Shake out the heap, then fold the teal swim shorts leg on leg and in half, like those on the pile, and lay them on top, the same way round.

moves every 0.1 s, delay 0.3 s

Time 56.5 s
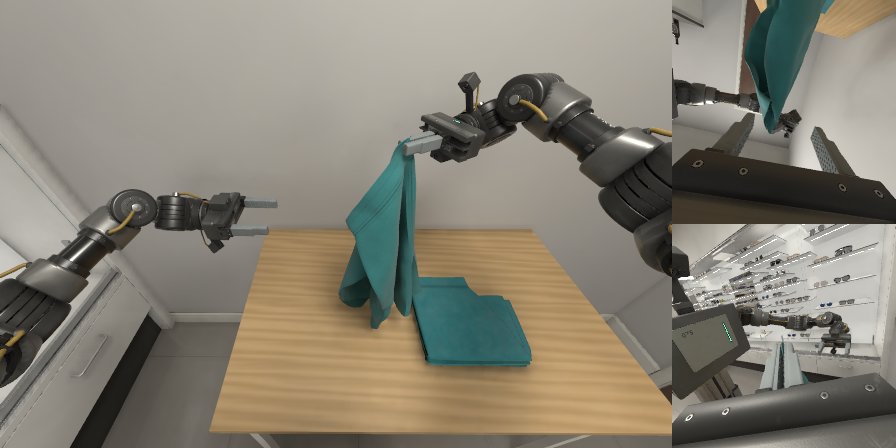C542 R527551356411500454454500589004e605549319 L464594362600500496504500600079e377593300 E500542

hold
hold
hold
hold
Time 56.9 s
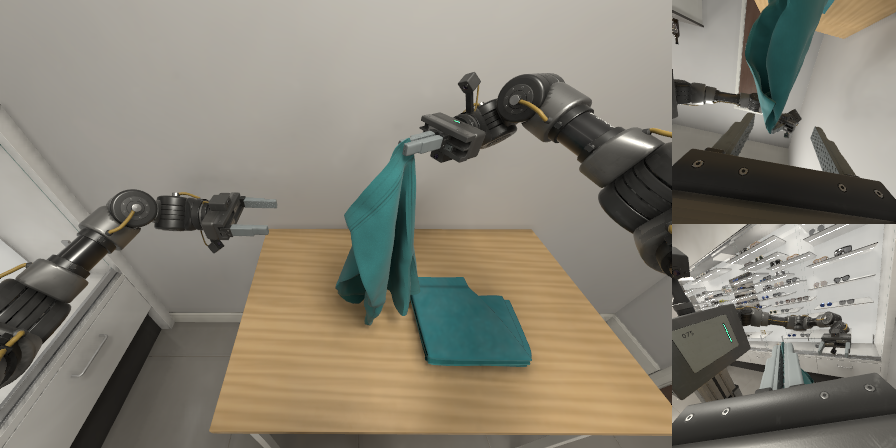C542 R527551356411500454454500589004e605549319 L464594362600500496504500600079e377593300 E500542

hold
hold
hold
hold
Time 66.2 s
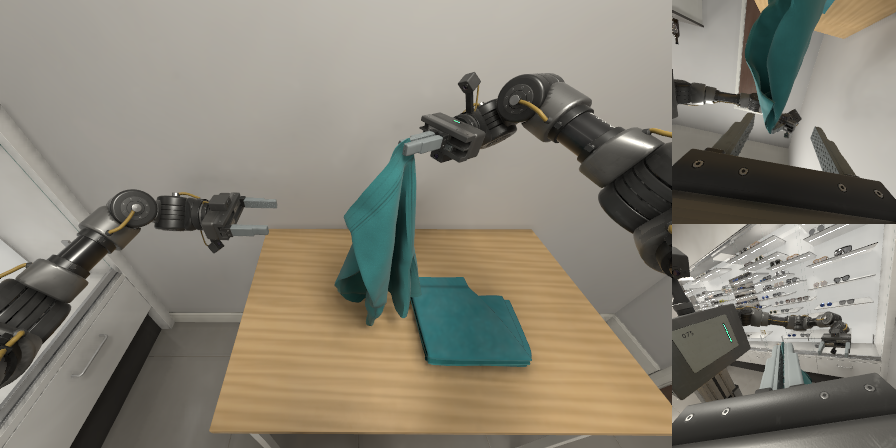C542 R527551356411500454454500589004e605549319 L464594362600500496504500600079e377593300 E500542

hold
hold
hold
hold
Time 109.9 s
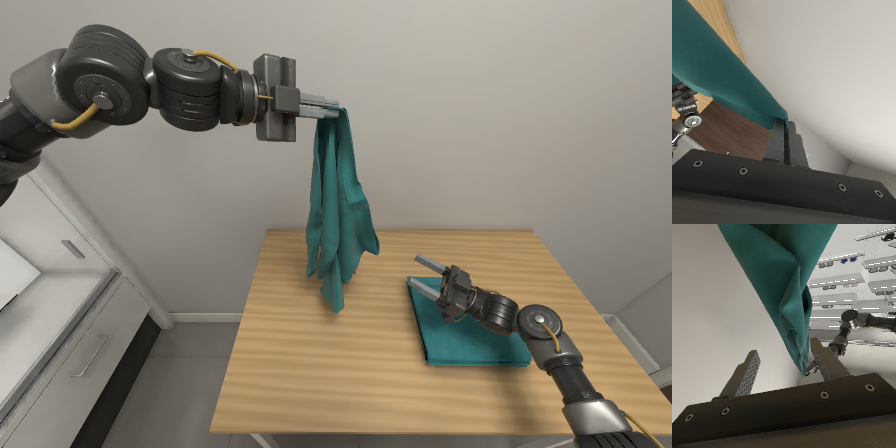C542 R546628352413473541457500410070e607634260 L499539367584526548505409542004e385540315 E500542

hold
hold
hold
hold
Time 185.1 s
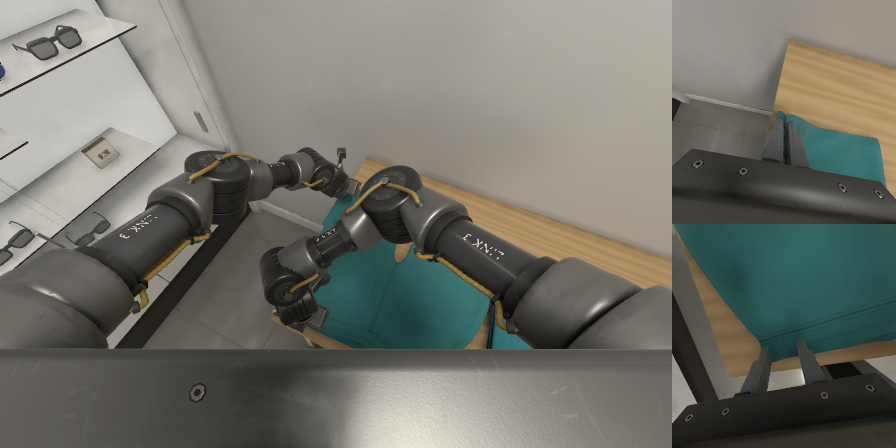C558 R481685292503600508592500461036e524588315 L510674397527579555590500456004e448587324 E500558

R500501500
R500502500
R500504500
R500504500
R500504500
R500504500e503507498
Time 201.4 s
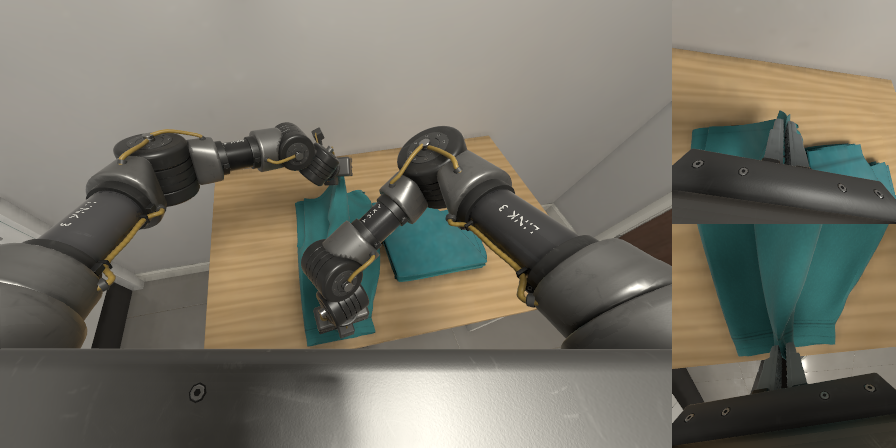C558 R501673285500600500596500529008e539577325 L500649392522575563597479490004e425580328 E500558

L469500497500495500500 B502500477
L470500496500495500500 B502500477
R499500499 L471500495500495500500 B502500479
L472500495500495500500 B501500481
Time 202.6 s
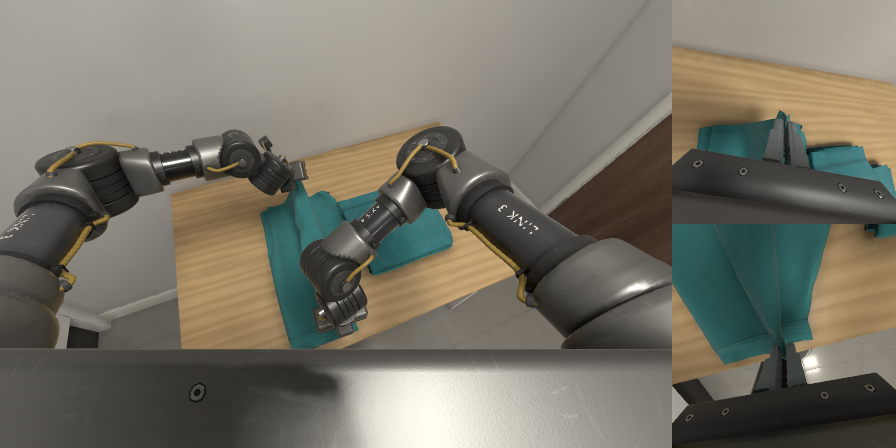C558 R500673285499600500595500530008e538577325 L467649387510575566597479509004e400581322 E500558

R497499499500498500500 L493500498
L494499499
R498500500 L495500499
hold
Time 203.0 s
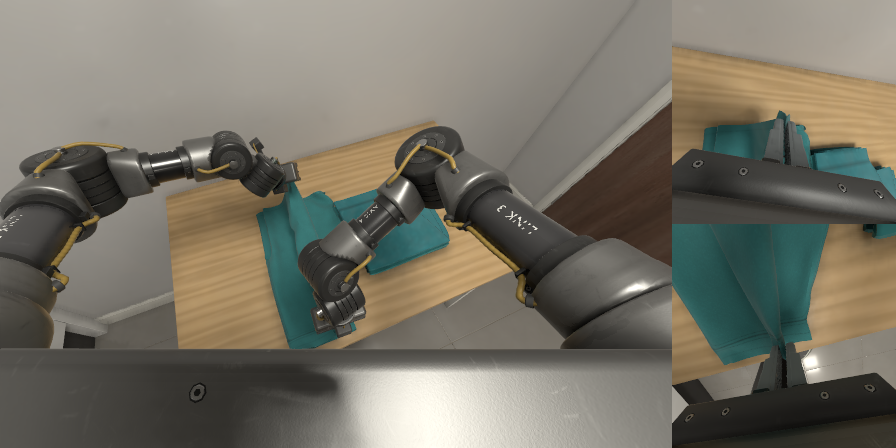C558 R499673285499600500595501531008e538577324 L462649385507575566597480512004e397580320 E500558

hold
hold
hold
R500502499499499503500 L508507503499498502500
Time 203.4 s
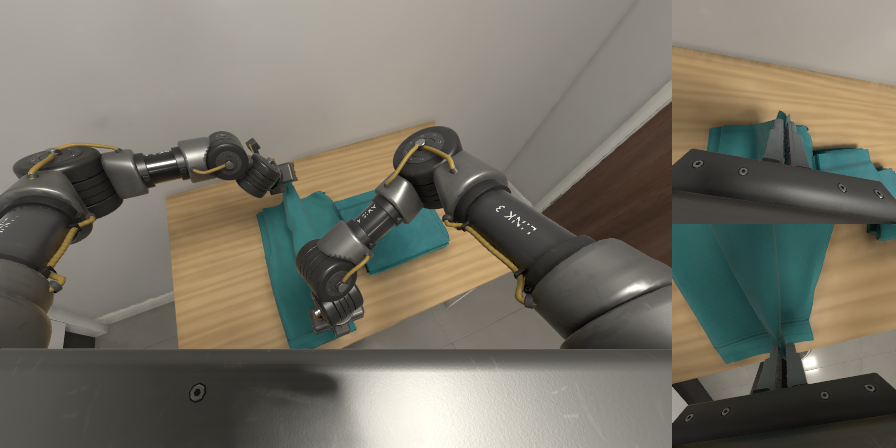C558 R499673285499600500595500532008e537577324 L460649385507575566597480513004e395580320 E500558

R499504499498498506500 L516514507498496504500
R500506500497497508500 L523519509497494505500
R501505500496497508500 L523519509497494506500
R500505499497497508500 L522518508497494506500
R498505499497497508500 L520518507497494505500
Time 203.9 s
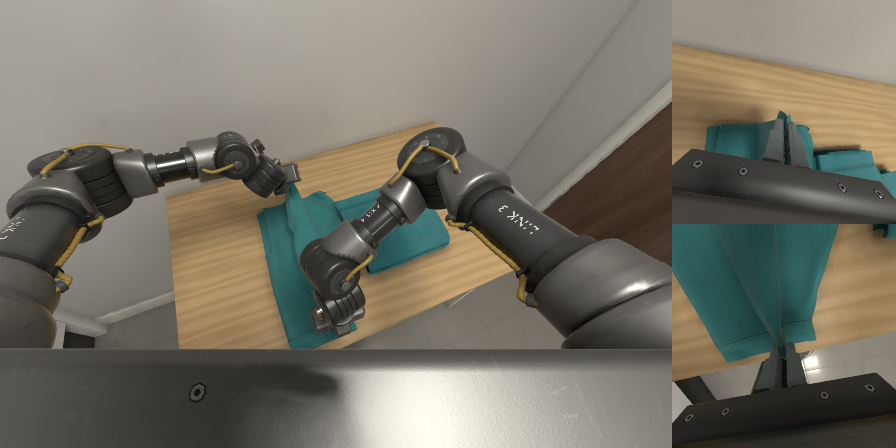C558 R499674285496600499594504534008e541578325 L464652387504576565597482515004e401582322 E500558

R498505498497498508500 L519519506497496503500
R499506499496500509500 L517521505498497502500
R500506499496500510500 L517521506498498501500
R501506501496500510500 L517521505498498501500
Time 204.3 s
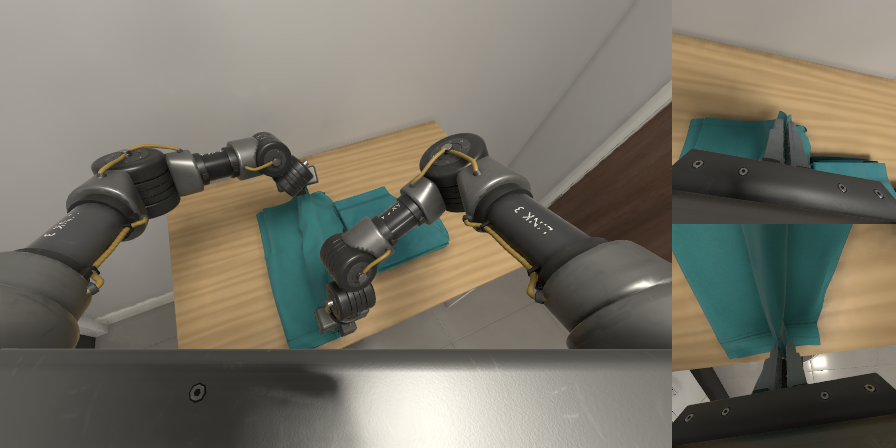C558 R498676285487599495592514537008e550582325 L470658389494578562597489523004e418586325 E500558

R501506500496500510500 L516521505497498501500
R501506500496500509500 L515522504
R501506500497500506500 L512521504499499500500
R501506501499500503500 L510520503
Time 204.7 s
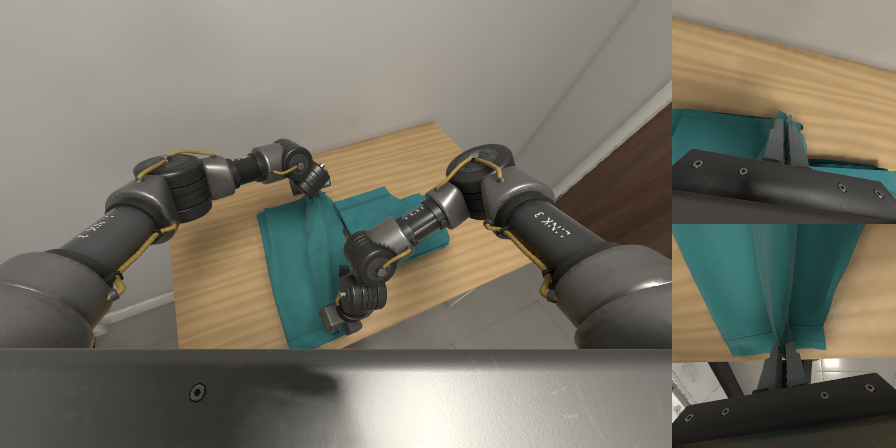C558 R498678285474596489589529536008e563587325 L478668392489581558596493528004e431589324 E500558

R501507500 L508520503
R502507500 L507518502
L505511501
hold
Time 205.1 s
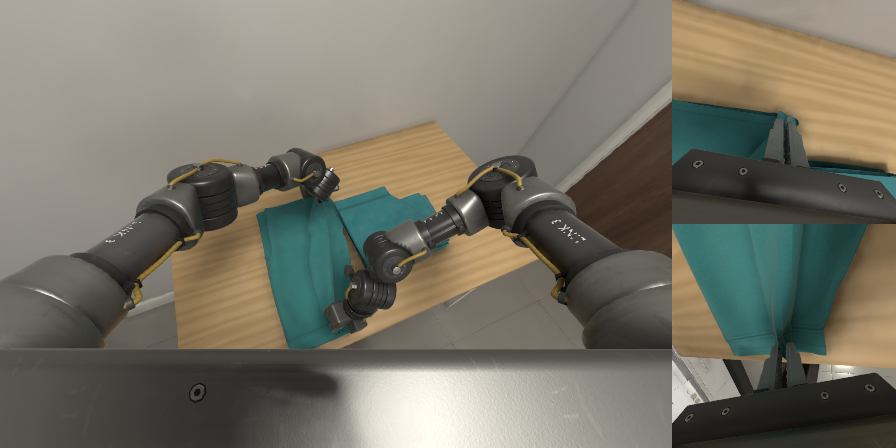C558 R498681285465593486586537535008e573590322 L483676394488582556595494529004e442592323 E500558

hold
L499500500
hold
hold
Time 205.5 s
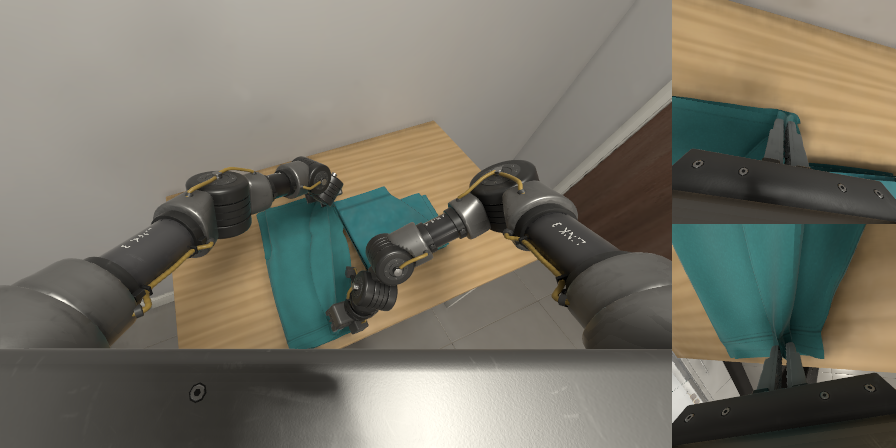C558 R499683285465593486586538535008e574592322 L486681394488582556595494529004e448594321 E500558

hold
R501500500500500500505 L500500499500500500510
R501499500500500500518 L500499499500500500522
hold
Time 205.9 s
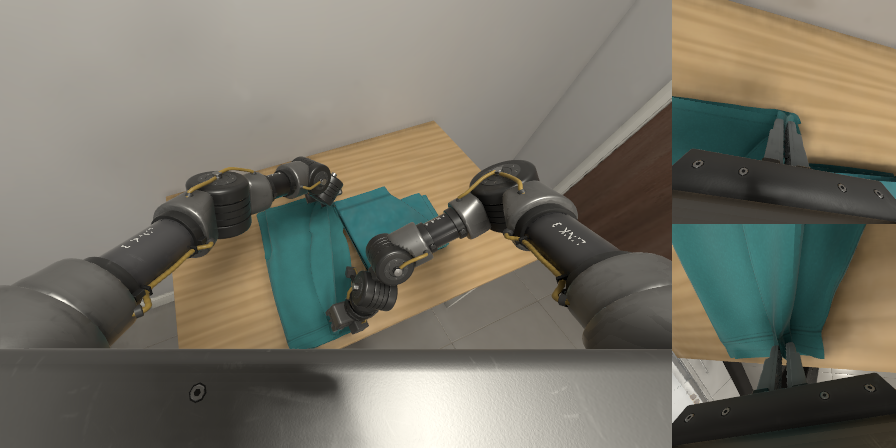C558 R499683285465593486586538535008e574592322 L485681395488582556595494529004e448594321 E500558

R501498501500500500530 L500499500500500500516
R501498501 L500499500
R502498501 L501499501
R507498502 L505497502
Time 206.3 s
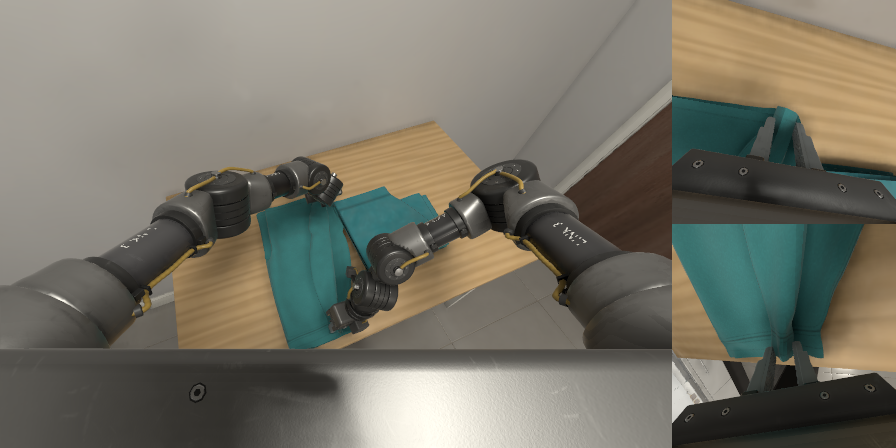C558 R499682285465593486586538535024e574592322 L485681394488582556595494529026e447594321 E500558

R512498505 L509495503
R516499506 L512493504
R517499507 L512493505
R516496506 L511490505
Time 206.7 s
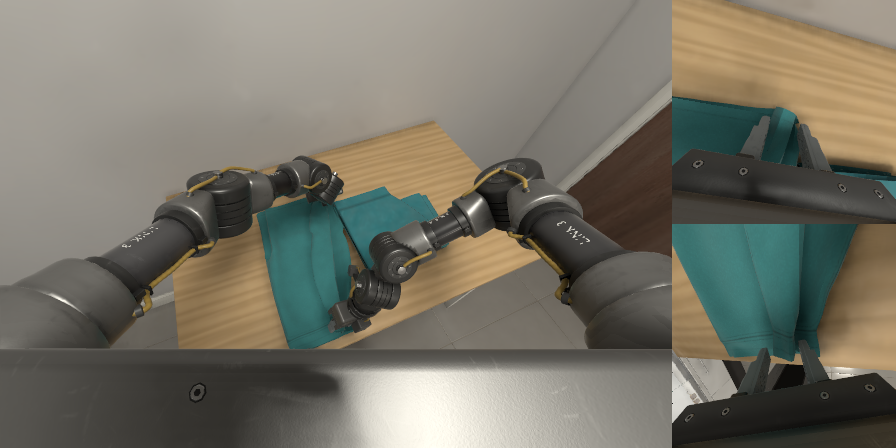C558 R501682286465593486586538535040e576591322 L487680395488582556595494529039e449594321 E500558

R517493507 L509487504
R517491507e516486502 L509485504
R516490507 L508483502
R512482505 L505476494
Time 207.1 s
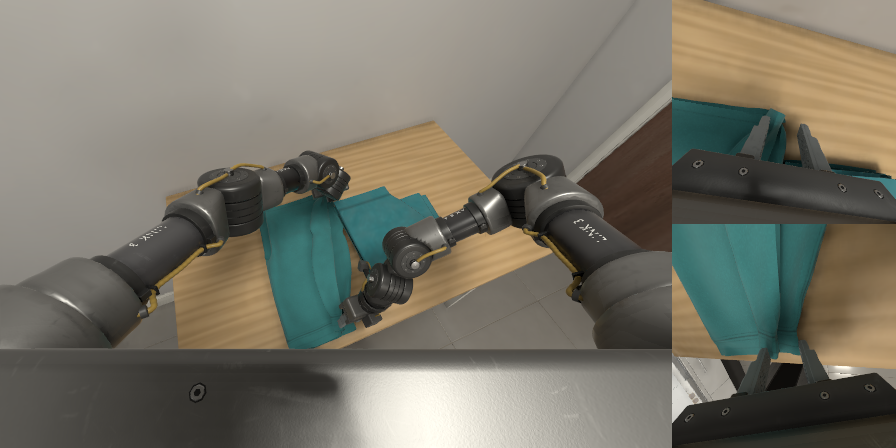C558 R507681288465593486586538535040e582589322 L491677397488582556595494529039e454592320 E500558

R509474504 L501466485
R506469503 L497460480
R504470502 L496460480
R503481500 L498474487
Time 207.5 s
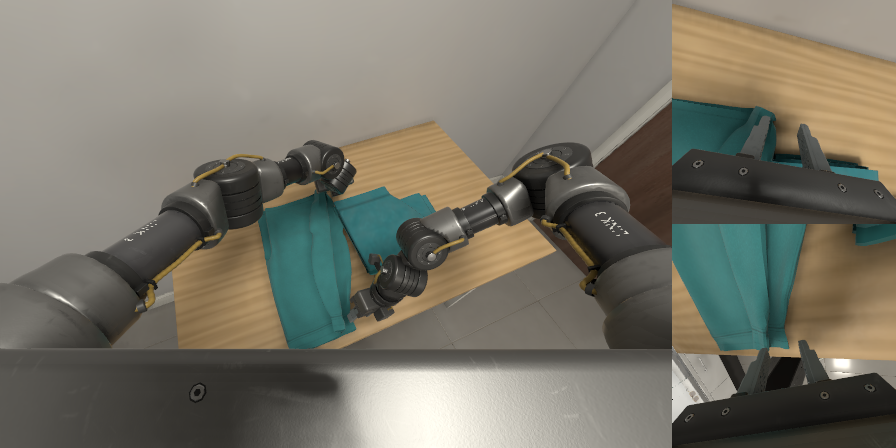C558 R513676291465593486586538535040e588583322 L494671396488582556595494529039e453589322 E500558

R502492500 L500488495
L501499499
hold
hold
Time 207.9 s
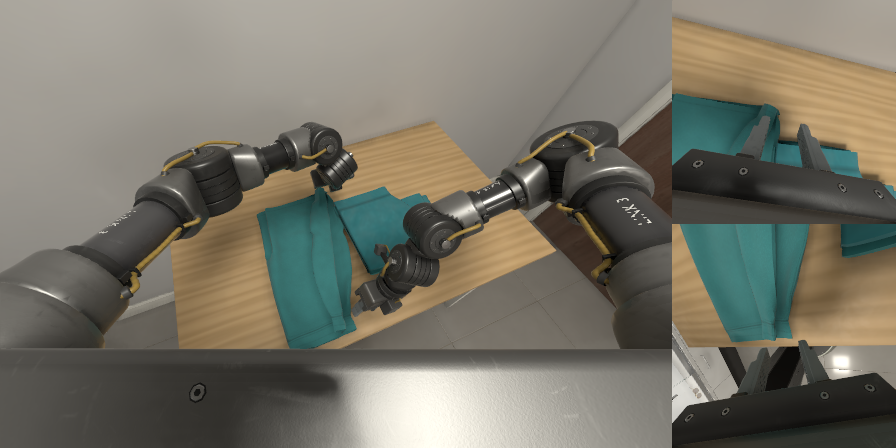C558 R515666292465593486586537535040e592575325 L493657390489582557595493529039e444585326 E500558

R500500499498504499500 L495502490497495495506
R501499499496509497500 L491503480495490490512
R502499499495512497500 L488505475494488487500
R502499499495512497500 L489505475494488487505
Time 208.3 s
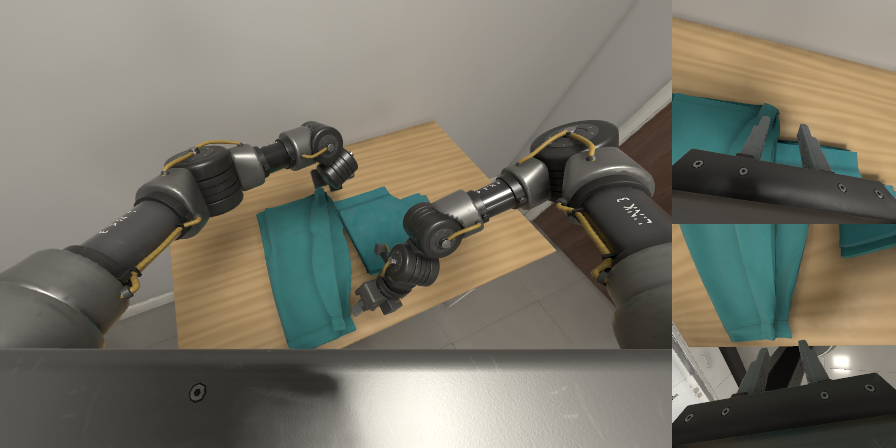C558 R515665292465593486586538535040e591574325 L493656389488582556595493530039e444585326 E500558

R502500499495512497500 L488505476494488487500e476513494
R502500499495511496500 L489504475494487487506
R502499499495511496500 L489504475493487486500
R502499499495511497500e497496502 L489505475493488486505e475512492
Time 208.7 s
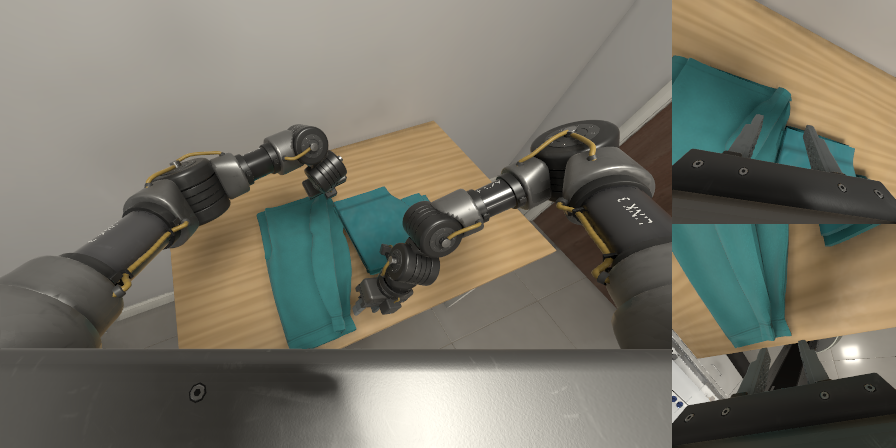C558 R516665291467593485591536519040e591574325 L489658380494588548587481545056e436590324 E500558

R502499500495512497500 L487505476494488487500e472506494
R502500500495512497500 L488504476494488487506e471502495
R502499499495512497500 L489504475493488487500e470502494
R502500498495511497500 L489505475493488487505e469502492
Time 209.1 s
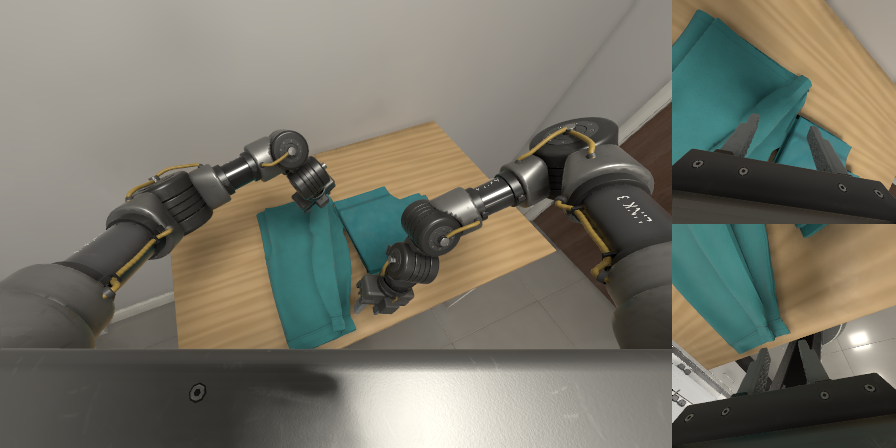C558 R517665291468593484595532502040e590573325 L484660370504591540574470561067e426596321 E500558

R502499499495511496500 L489505475493488487500e468501491
R502499499495511496500 L489505475494488486506e466501489
R502499500495512497500 L489504475494488486500
R502500499495512497500 L489505475494488487505
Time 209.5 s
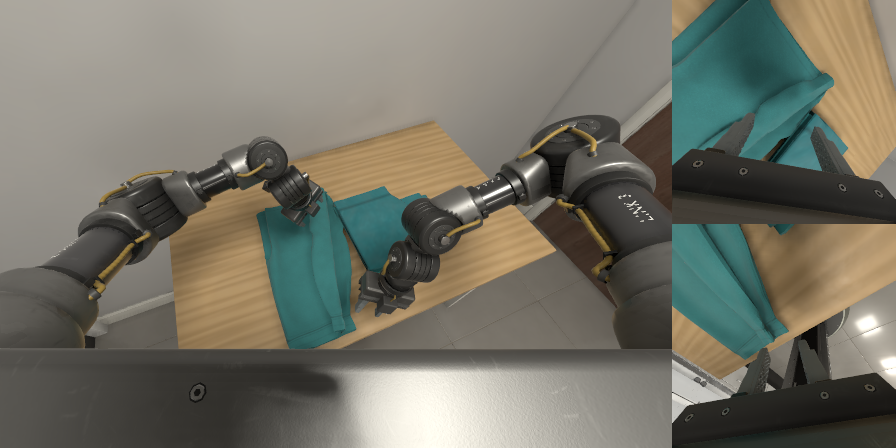C558 R517665291469594482595528484040e590573325 L480661361514593534556465575078e414597318 E500558

R502500499495511497500 L490504475493488487500
R502500499495511497500 L490505476493488487500
R502499499495511497500 L492510479492489489500
R502499499495512496500 L495515483490490492504
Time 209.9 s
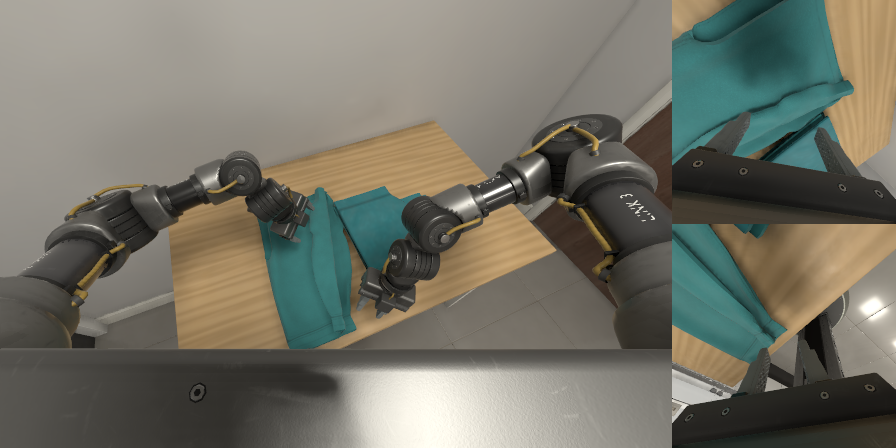C558 R518664291471594481592523469040e591572325 L476663352524592530539462584089e402599313 E500558

R502499499495512496500 L498518485489491494500
R503500500495512497500 L498518486488490495500
R503500500496511497500 L497518486489490495500
R502499499496511497500 L497518486489491495504
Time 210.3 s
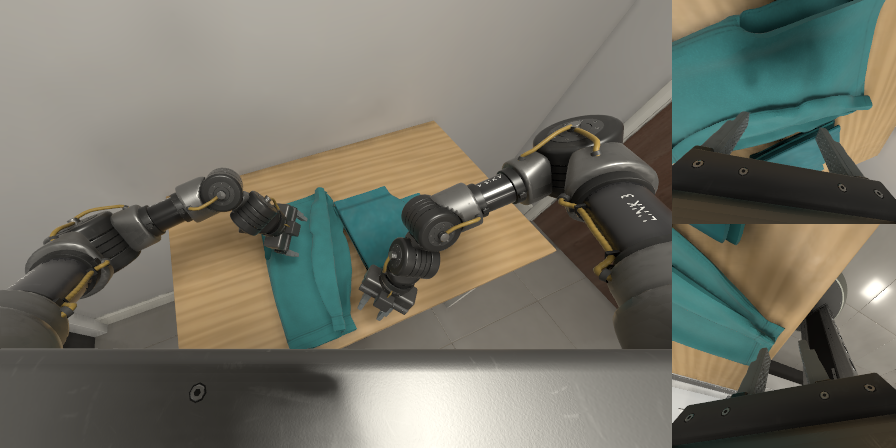C558 R519664290472594478586515452040e591573325 L473667343534591523518470594093e393604305 E500558

R501499499495511497500 L496519485489491495500
R502499499495512497500 L497518486488491495500
R502500499495512497500 L497518486488490495500
R502500499495511497500 L498516487490491495500
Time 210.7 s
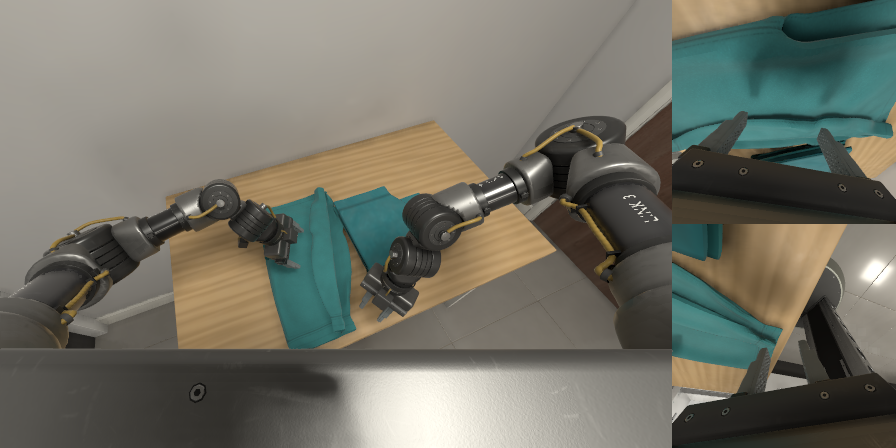C558 R520664290472593477578508438040e592573325 L472675337537592513504484599097e392608300 E500558

R502500500 L499511490493494497500
L499504496497498499503
hold
R500500500500500500500
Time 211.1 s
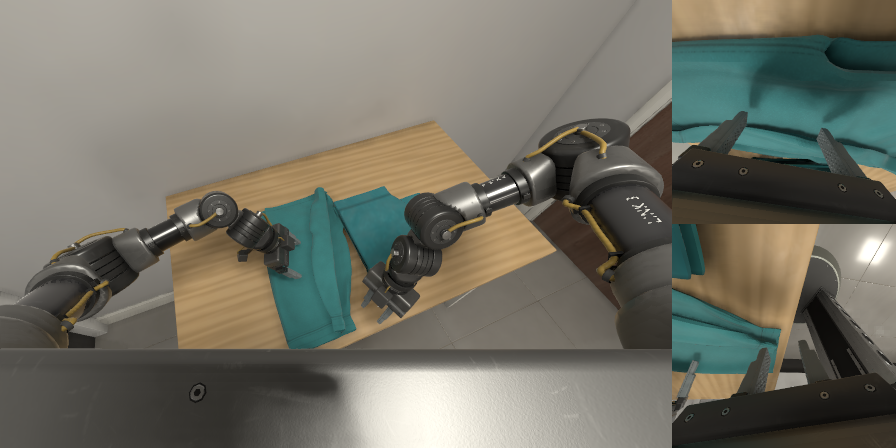C558 R520664290472593475569501428040e593573324 L471681333542591505492498600097e391611296 E500558

hold
hold
hold
L500500500
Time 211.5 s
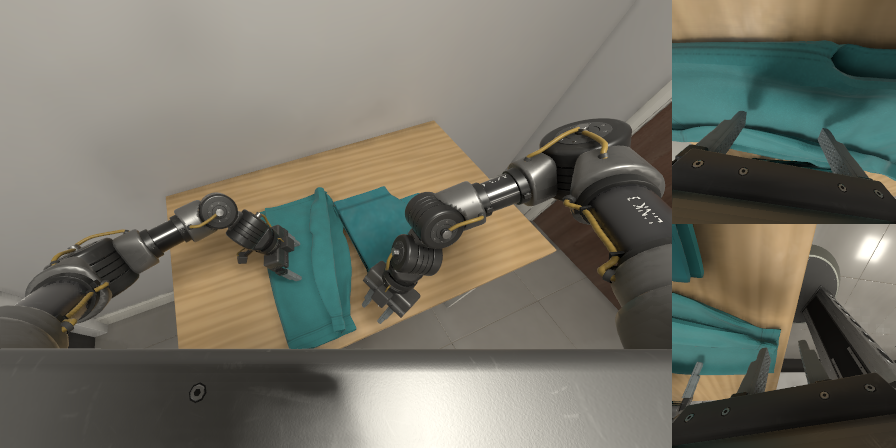C558 R521664290472593475567500426040e593573324 L470682332542591504490501599100e391612296 E500558

L501502500
L501503500
L500504499
L500504500
L500504500
L500503500
